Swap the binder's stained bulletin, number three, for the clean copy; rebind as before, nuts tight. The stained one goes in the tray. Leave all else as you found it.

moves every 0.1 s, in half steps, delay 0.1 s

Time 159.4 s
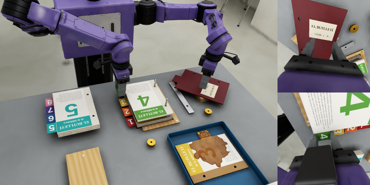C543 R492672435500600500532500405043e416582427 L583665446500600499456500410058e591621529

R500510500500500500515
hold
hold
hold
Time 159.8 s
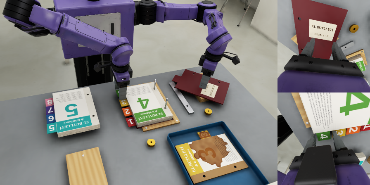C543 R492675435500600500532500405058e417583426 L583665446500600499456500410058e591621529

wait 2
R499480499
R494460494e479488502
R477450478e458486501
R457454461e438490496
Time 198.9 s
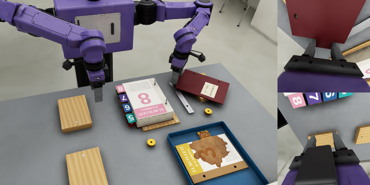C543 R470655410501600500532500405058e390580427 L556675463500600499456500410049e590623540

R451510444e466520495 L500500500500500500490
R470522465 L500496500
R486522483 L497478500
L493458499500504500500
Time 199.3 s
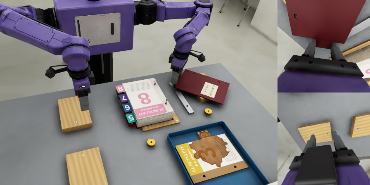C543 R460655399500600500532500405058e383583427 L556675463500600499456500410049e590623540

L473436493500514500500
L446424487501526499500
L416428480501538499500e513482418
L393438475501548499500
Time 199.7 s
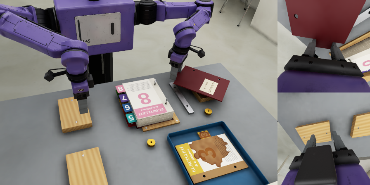C543 R460657399500600500532500405058e382584426 L552668462499600500451499413049e590621537

L379448473500554500500
L374450470500558500500
R499500501 L372452471499558501500
L372452471499558501500e471464363
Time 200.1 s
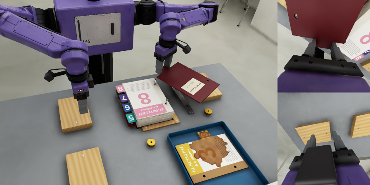C543 R460657398500600500532500405058e383584426 L535659458500600500429500429049e591617519

L375456471499556501500e459464366
L382464473497552500500e451472372
R500500500 L402492478497544500500
L423522484499534501500
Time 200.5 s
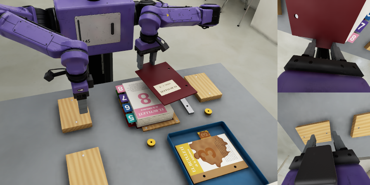C543 R460657399500600500532500405058e382584426 L516652454500600500411500454049e585611499

L453540491
L476544493
L491532497
hold
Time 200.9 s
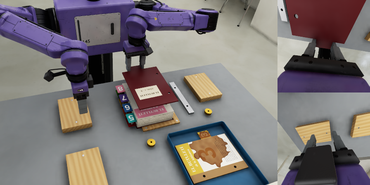C543 R460657399500600500532500405058e382584427 L506656452500600500406500467049e581613489

hold
L500502500499500499500
hold
hold
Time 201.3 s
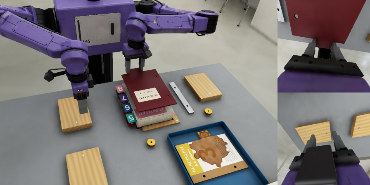C543 R460657399500600500532500405058e382584426 L506658452500600500405500467049e581615488

hold
L500508500
L500516500
L500522500
L500524500
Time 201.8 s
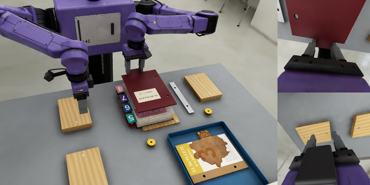C543 R460657399500600500532500405058e382584426 L506659452500600500405500467049e581615488

L500526500
L500526500
L500526500
L500522500
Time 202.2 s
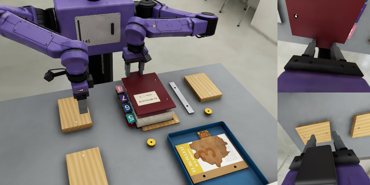C543 R460657399500600500532500405058e382584427 L506663452500600500405500467049e581617488

L500516500
hold
hold
hold
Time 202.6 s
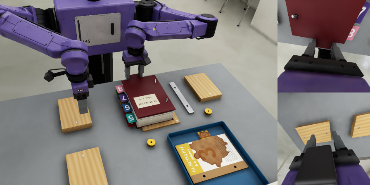C543 R460657399500600500532500405058e382584427 L506666452500600500405500467049e581619488

hold
L500504500
L500508500e497512497
L500512500
L500512500
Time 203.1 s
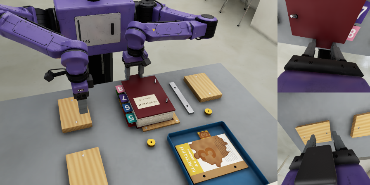C543 R460657399500600500532500405058e382584427 L506667452500600500405500467049e581620488

hold
L500504500500500500515
L500502500
hold
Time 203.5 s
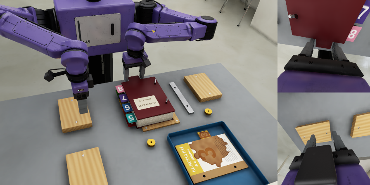C543 R460657399500600500532500405058e382585427 L506668452500600500405500467064e581621488

hold
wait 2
L500476500
L504452499500500500497
L527430492
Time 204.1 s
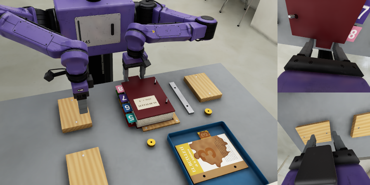C543 R460657399500600500532500405058e382585427 L506668452500600500405500467064e581621488

L552426486500500500495
L586446480e529490562
L613472472500500500495
L631494468
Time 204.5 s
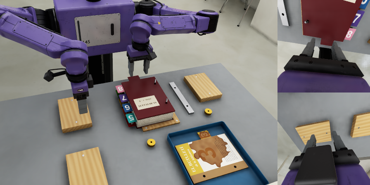C543 R459657399500600500532500405058e382585427 L512658450500600500405500467056e584616493

L639508465500500500495
L642512465
L644516466499500499496
L641520466e512524554
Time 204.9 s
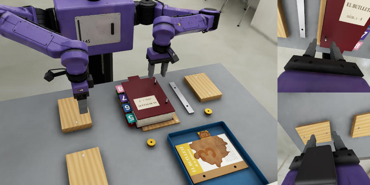C543 R460657399500600500532500405058e382584427 L533657444499600500405499468046e589619505

L632530469e509526542
L606550474e503528531
Re499502499 L579568482e503530523
L546570489
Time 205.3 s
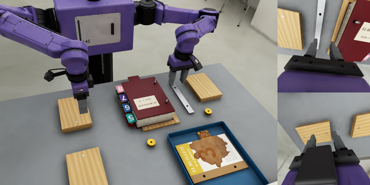C543 R460657399500600500532500405058e382584427 L553661439499600500405499467042e590623513

L523560494500500497497
L508538497499500499497
L501520499
L500508500500500500500
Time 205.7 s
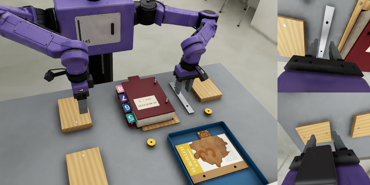C543 R460657399500600500532500405058e382585426 L559671438500600500405500467039e591626515

hold
hold
hold
hold
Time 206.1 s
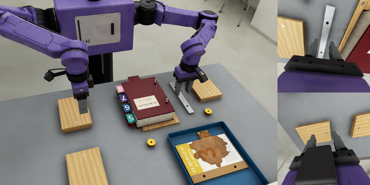C543 R460657399500600500532500405058e382585426 L559672438500600500405500467039e591627515

L499512501
L499524501
L499536504
L500538503
L500534503
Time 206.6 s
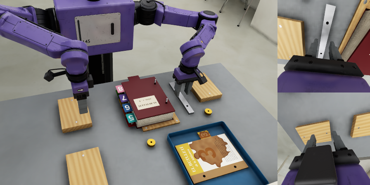C543 R460657399500600500532500405058e382585426 L559675438500600500405500468039e591627515

L499528501
L500518500
hold
hold
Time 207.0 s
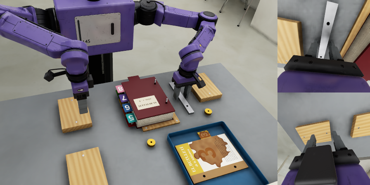C543 R460657399500600500532500405058e382585426 L559680438500600500405500468039e591629516

hold
hold
L500500500500500500461
hold
hold
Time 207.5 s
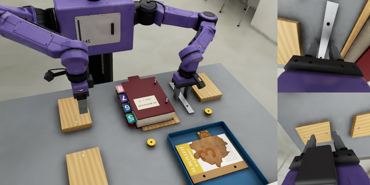C543 R460657399500600500532500405058e382585426 L559680438500600500405500467031e591629516

hold
L499488501
L497466500
L484440493
L463416487e497478466
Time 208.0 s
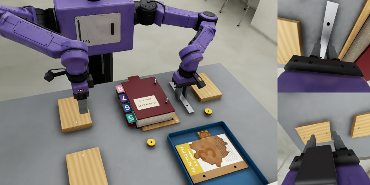C543 R460657399500600500532500405058e382585426 L559679438500600500405500468023e591628516

L439404477e492472442
L420400468e487470424
L412404465
L410408466
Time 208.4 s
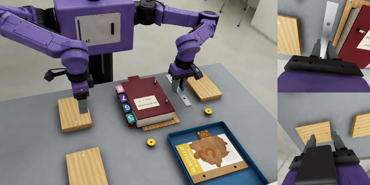C543 R460657399500600500532500405058e382584426 L551666435500600500406500467023e590624509

L419428469
L429456473
L444488480
L466514487
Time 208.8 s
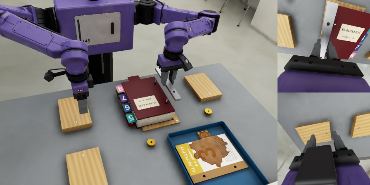C543 R459657399500600500532500405058e382584426 L538654430500600500405500467023e586618497

L483524495
hold
hold
hold
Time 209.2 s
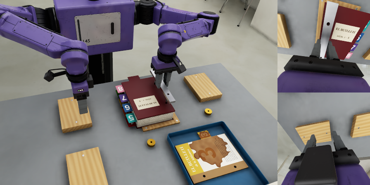C543 R460657399500600500532500405058e382584426 L534656429500600500405500467023e584618494

hold
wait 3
L500508500
L500516503
L500524503
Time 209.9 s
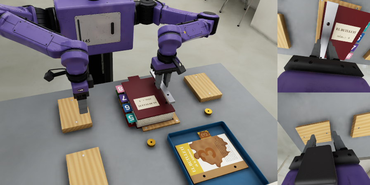C543 R460657399500600500532500405058e382584426 L534657429500600500405500467023e584619494

L500526503
L499526501
L500526500e501520501
L500524500
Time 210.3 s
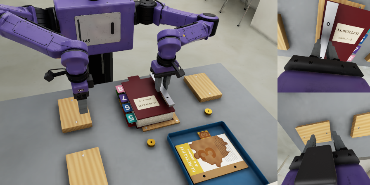C543 R460657399500600500532500405058e382584426 L534661429500600500405500467023e585621494

L500522500
L500516500
hold
hold
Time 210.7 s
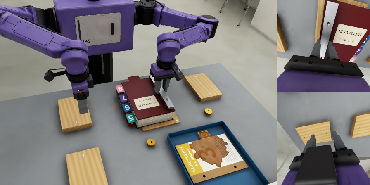C543 R460657399500600500532500405058e382585426 L534664429500600500405500467023e585623494

hold
hold
L499502501
L499506501
hold
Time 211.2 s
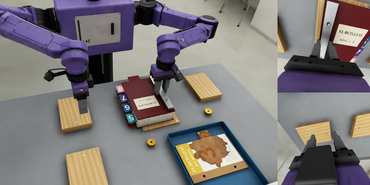C543 R460657399500600500532500405058e382585426 L534665429500600500405500467023e585624494

L500504500500500500517
hold
hold
hold
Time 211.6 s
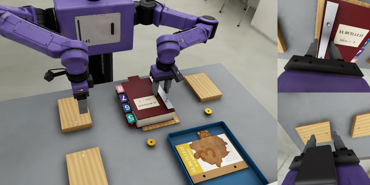C543 R460657399500600500532500405058e382585426 L534666429500600500405500467040e585624495

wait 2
L499478501
L500456500500498500500
L498436490500488500500
L497432477500472500500
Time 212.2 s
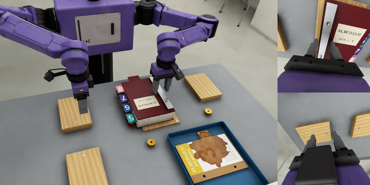C543 R460657399500600500532500405058e382585426 L534662429500600500406500467040e585623494

L491454455500442500500e479462464
L486480431500414500500e469468448
L484504413500390500500e459478433
L481514401500374500500e452476429
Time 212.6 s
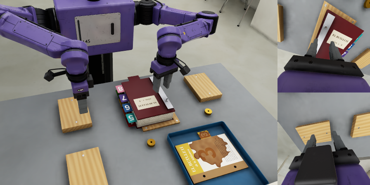C543 R460657399500600500532500405058e382585426 L532655422500600500420500440040e582616490

L481520396499368499500e446472429
L480522394499364499500e439472428
L481522393499364499500e434476428
L481522393499362499503e427476429
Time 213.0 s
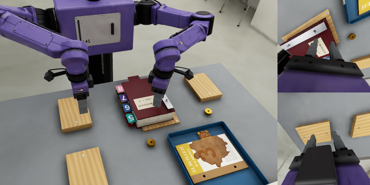C543 R460657399500600500532500405058e382585426 L529658406500600501477500403040e574612479

L481522393499362499500e419480431
L481522393499364499500e411488431
L481520393499366499500e401498430
L481522399499372499500
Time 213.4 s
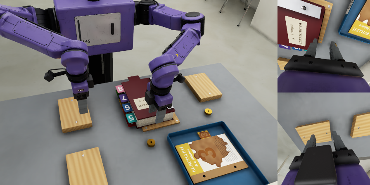C543 R460657399500600500532500405058e382585426 L526662390500600501548501412043e562609468

L484534413499390499500
L487546432497412497500
L492550456496444499500
L495548476497470500500
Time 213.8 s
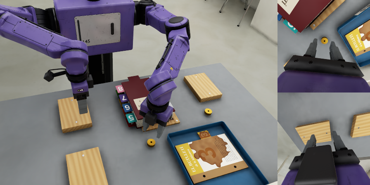C543 R459657398500600500532500405058e382585426 L523667377500600501588500452043e546610459

L498534490
hold
hold
hold
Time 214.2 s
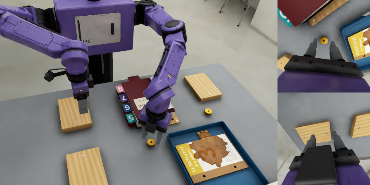C543 R460657399500600500532500405058e382585426 L523672375500600500592500460043e542613457

hold
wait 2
L500502500500506500500
L500502500500510500500
L500508500500516500500
